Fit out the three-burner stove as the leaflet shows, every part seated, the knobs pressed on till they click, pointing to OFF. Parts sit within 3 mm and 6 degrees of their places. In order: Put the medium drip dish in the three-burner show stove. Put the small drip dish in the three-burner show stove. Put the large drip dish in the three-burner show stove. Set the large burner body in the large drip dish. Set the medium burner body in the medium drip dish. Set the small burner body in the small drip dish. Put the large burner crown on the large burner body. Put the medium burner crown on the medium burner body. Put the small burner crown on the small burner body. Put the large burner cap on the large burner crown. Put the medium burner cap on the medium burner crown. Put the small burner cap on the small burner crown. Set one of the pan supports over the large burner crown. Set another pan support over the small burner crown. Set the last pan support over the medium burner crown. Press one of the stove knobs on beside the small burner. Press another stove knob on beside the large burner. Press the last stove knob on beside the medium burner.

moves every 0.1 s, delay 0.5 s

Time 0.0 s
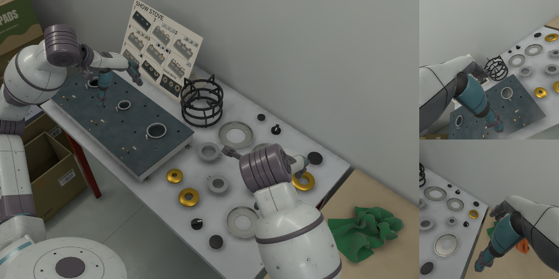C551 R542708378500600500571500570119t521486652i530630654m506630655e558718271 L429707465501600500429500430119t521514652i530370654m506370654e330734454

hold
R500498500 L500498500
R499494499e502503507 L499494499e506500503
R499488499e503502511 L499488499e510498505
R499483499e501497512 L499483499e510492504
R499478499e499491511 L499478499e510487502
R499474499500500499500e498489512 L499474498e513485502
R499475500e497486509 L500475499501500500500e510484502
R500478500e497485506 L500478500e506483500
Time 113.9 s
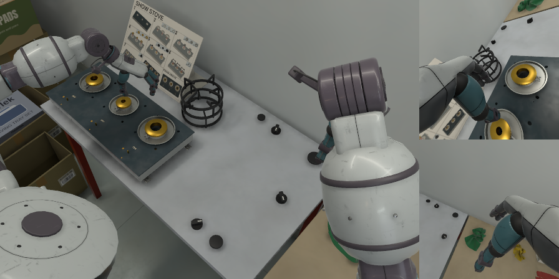C551 R568651373500600500578500563119t521486652i530630654m506630655e568677276 L439750509501600501401501487080t521493653i530392655m506393655e319705448

L566497481501498499500
L565499481e550495517
L565500481500498499500
L565501481
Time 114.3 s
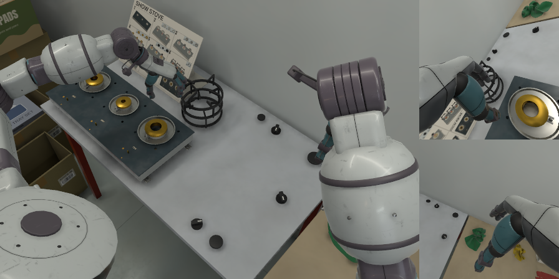C551 R568651373500600500578500563119t521486652i530630654m506630655e568676276 L466746502501600500401501484079t521492653i530392655m506393655e336704457

L565503480500498500500
L565505481501498500500e556498507
L565506481501498499500e557495504
L565507481
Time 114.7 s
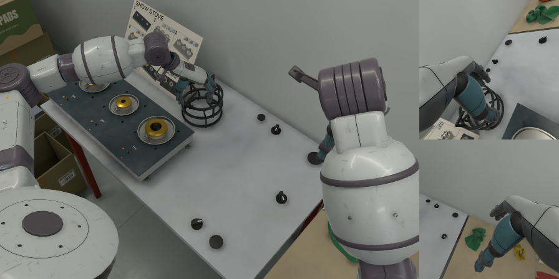C551 R568651373500600500578500563119t521486652i530630654m506630655e568677277 L493745494501600500402501481079t521492653i530392655m506393655e357702464

L565509481501499499500
L565511482501498499500e560502495
L565511482501498499500e561501492
L565513482501498499500e562502488
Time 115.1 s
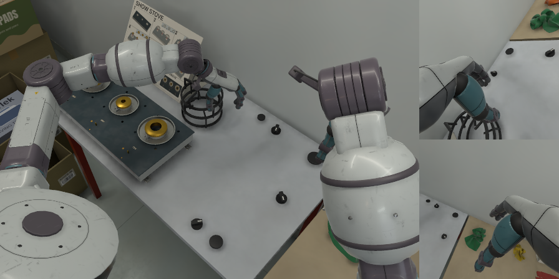C551 R568651373500600500578500563119t521486652i530630654m506630655e568676276 L520746486501600500402501479079t521492653i530392655m506393655e381701468

L564516482501498499500e562506485
L564516482501498499500e561506481
L561522482e561510477
L561524483501498499500e559511473
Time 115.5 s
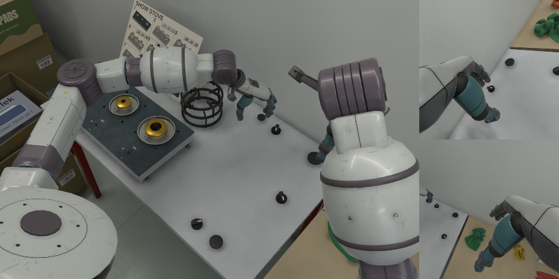C551 R568651373500600500578500563119t521486652i530630654m506630655e568676276 L547750478501600500403501477079t521492653i530392655m506393655e407701466

L559529484e558514470
L555537484501498499500e555520467
L549541486e550522466
L537541490e538521470
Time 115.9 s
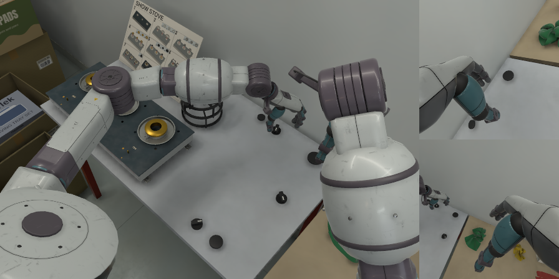C551 R568651373500600500578500563119t521486652i530630654m506630655e568676276 L573756470501600500403501474079t521492653i530392655m506393655e433704458

L523539494501499499500
L511531499
L504525500
L501514502
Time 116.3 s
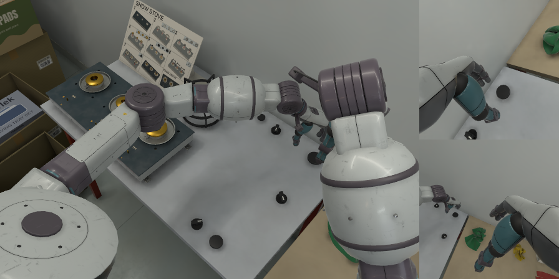C551 R568651373500600500578500563119t521486652i530630654m506630655e568676276 L596769464501600500404501472079t521492653i530392655m506393655e456711444

hold
L499501501
hold
Lt500498500i500501500m500502500
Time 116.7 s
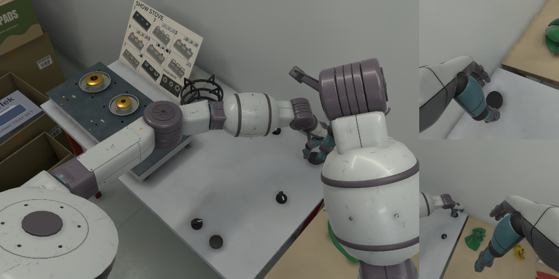C551 R568651373500600500578500563119t521486652i530630654m506630655e568676276 L602782462501600500404501471079t521492653i530392655m506393655e464718437

L500504502t500495500i500504500m500505500
L500508504500499500500t500495500
L500513503t500495500i500504500m500505500
L500514501t500496500i500504500m500505500
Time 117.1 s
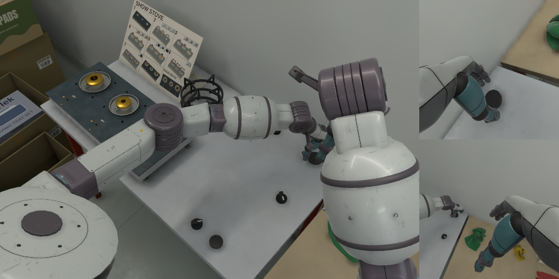C551 R568651373500600500578500563119t521486652i530630654m506630655e568676276 L602784462502600501404502471079t521492653i530392655m506393655e464719437

L500514500t500496500i500504500m500506500
L500511500t500496500i500505500m500506500
L500507500t500496500i500505500m500506500
Lt500496500i500505500m500506500
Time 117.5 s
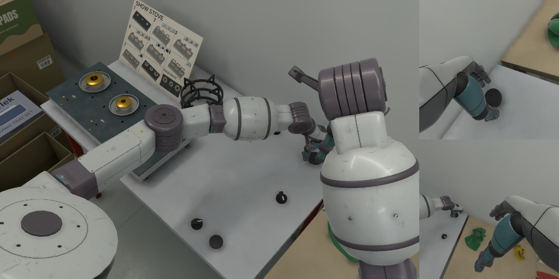C551 R568651373500600500578500563119t521486652i530630654m506630655e568676276 L602787463502600501404502471070t521487653i530396655m506398655e465720436

Li500506500m500506500
Lt500496500i500506500m500501500
Lt499500500i500506500m500499499
Li500506500
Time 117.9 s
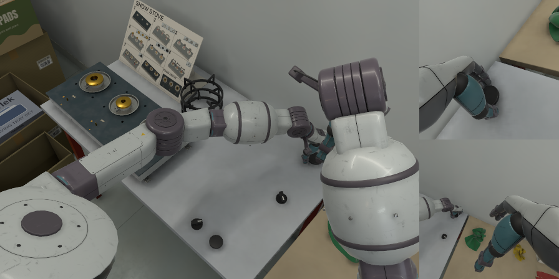C551 R568651373500600500578500563119t521486652i530630654m506630655e568676276 L602791463502600501404502471059t522483653i530402655m506405655e465723435

Lt500495499i500503499m500503499
Lt501491499i500504499m500505500
Lt501486499i500506499m500506500
Lt501488499m500504499
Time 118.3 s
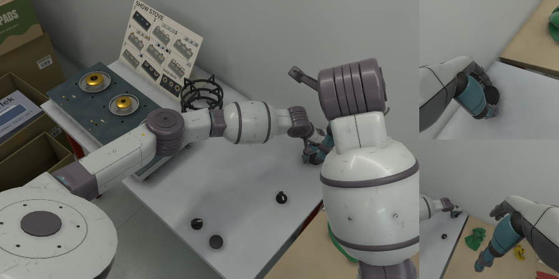C551 R568651373500600500578500563119t521486652i530630654m506630655e568676276 L602791463501600501404502471055t521483653i530408655m506408655e465723435

L501500500t501487499i500507499m500505499
L501498500
L501493500
L500488500e497490504
L500482500
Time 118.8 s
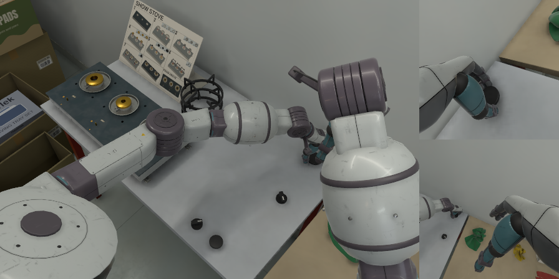C551 R568651373500600500578500563119t521486652i530630654m506630655e568676276 L602791463502600501404502471051t522482653i530410655m506410655e465723435

L499481500
L500486500
hold
hold
hold
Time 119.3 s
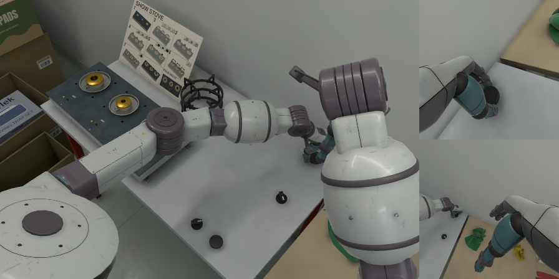C551 R568651373500600500578500563119t521486652i530630654m506630655e568677276 L603788463502600501404502471051t522481653i530410655m506410655e465720436

L499491500
L494480500
L480468503
L464463505500501500500
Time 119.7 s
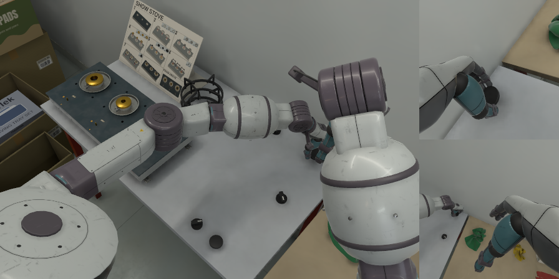C551 R568651373500600500578500563119t521486652i530630654m506630655e568676276 L602784463502600501404502471051t522481653i530410655m506410655e464718437

L450463508500502500500e444477539
L441469508500503500500e437479539
L436475508e435484535
L435479508499502501500e435489529
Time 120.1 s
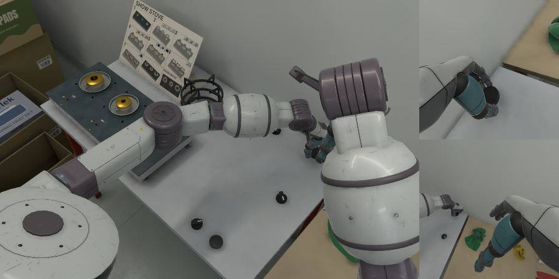C551 R569651373500600500578500563119t521486652i530630654m506630655e568676276 L601779463502600501404502471051t522481653i530410655m506410655e460715441

L434481509499503501500e434491525
Re500498498 L433484509e435493521
L433487508498502501500e435495516
L433486509498503501500e435495512
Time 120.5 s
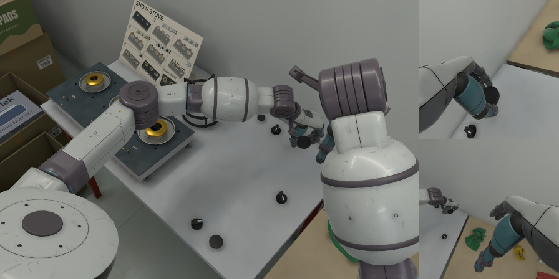C551 R568651373500600500578500563119t521486652i530630654m506630655e568677276 L580766466503600503404504473051t522481653i530410655m506410655e436707457

L432491508e434497508
L432492509499502502500e434498504
L433490509499503501500e434497500
L432495509499503501500e435500497
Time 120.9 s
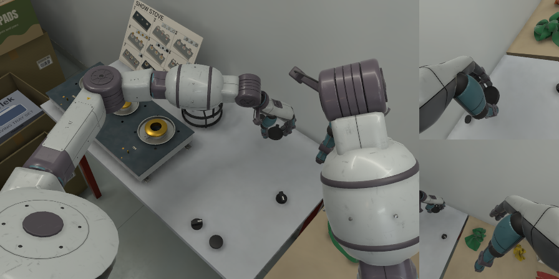C551 R568651373500600500578500563119t521486652i530630654m506630655e567676276 L553759469503600503403504476051t522481653i530410655m506410655e408704466

L432496509499502501500e434501493
Re500502502 L432497509499502501500e436501490
L432496509500503501500e436500486
L431501508e439502483
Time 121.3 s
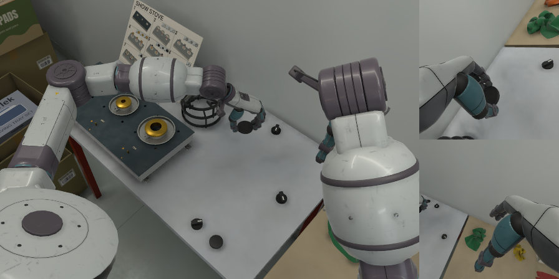C551 R568651373500600500578500563119t521486652i530630654m506630655e568675275 L526754473503600502402503479051t522481653i530410655m506410655e381703468

L433500509499502501500i499507499m501506498
L432504509499503501500
L434507509
L438511508499502501500
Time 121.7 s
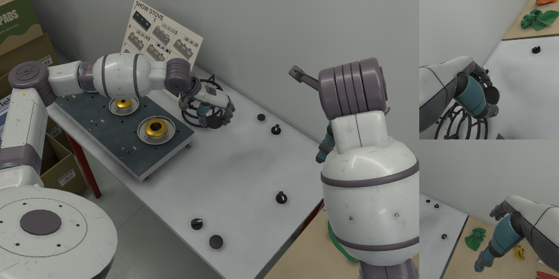C551 R568651373500600500578500563119t521486652i530630654m506630655e568676276 L498753477503600502402504482051t522481653i530410655m506410655e354704464

L450515507499502501500
L464516505
L478517503
L488515502
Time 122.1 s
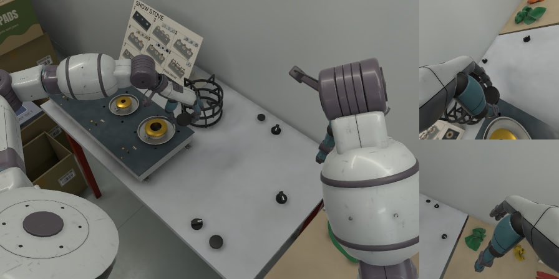C551 R568651373500600500578500563119t521486652i530630654m506630655e567676276 L470754480503600503401503486051t522481653i530410655m506410655e329705454

L495510501
hold
hold
hold
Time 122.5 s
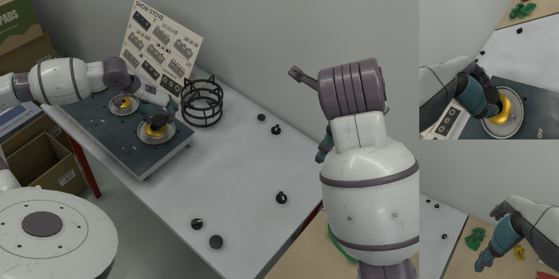C551 R568651373500600500578500563119t521486652i530630654m506630655e567676276 L452760482503600502401503488051t522481653i530410655m506410655e316706446

L501501501
L502503502499501501500
L501504502
L501504500
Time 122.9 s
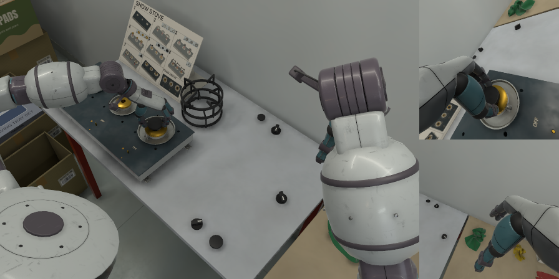C551 R568651373500600500578500563119t521486652i530630654m506630655e567676276 L450764483502600502401503488051t522481653i530410655m506410655e315706445

L500504499
L500503499
hold
hold
hold
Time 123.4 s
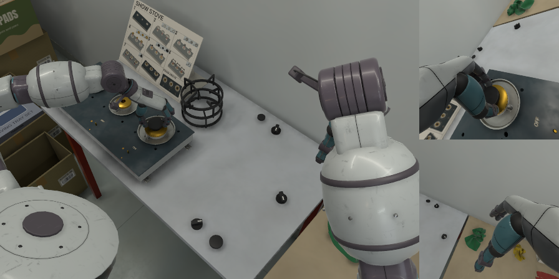C551 R568651373500600500578500563119t521486652i530630654m506630655e567676276 L450765483501600501401502488051t522481653i530410655m506410655e316706446

L500502500t500494499i500503499m500503499
Lt500499500i500499500m500500501
Lt500501500m500499500
L499501500i500499500
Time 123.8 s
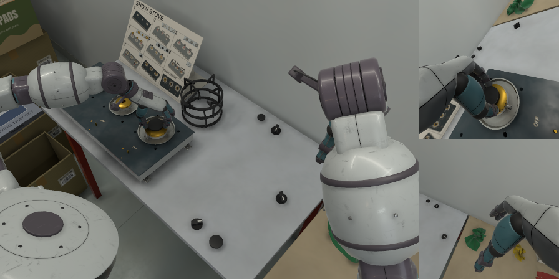C551 R568651373500600500578500563119t521486652i530630654m506630655e567676276 L450766483502600501401502488051t522481653i530410655m506410654e316706446

L500494500i500499500m500498500
L501486499t500501500i500498500m500498500
L507477492500502500500t500504500i500494500m500493500
L514475482500505500500t500506500i500490500m500490500
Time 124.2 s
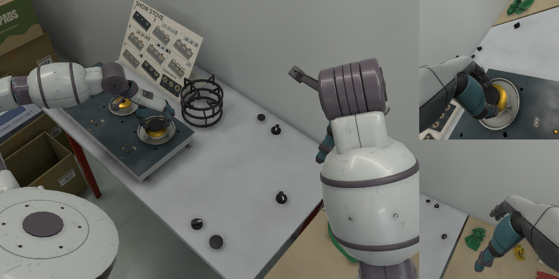C551 R568651373500600500578500563119t521486652i530630654m506630655e567676276 L450766483502600501401502488053t522483653i530409655m506410654e316706446

L526478466500509500500t500504500m500491500
L534485454500512500500t500501500e523496515
L538492446500514500500t500498500e528497517
L537496444500514500500e531496518
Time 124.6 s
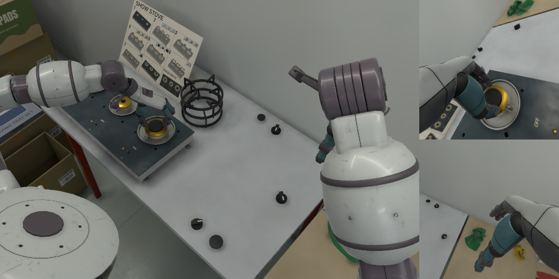C551 R568651373500600500578500563119t521486652i530630654m506630655e567676276 L451762482502600501401502489057t522484653i530406655m506407654e317706446

L535501442499514500500
L535501442499514500500
L534504442499515500500
L533506441499515500500e543500517
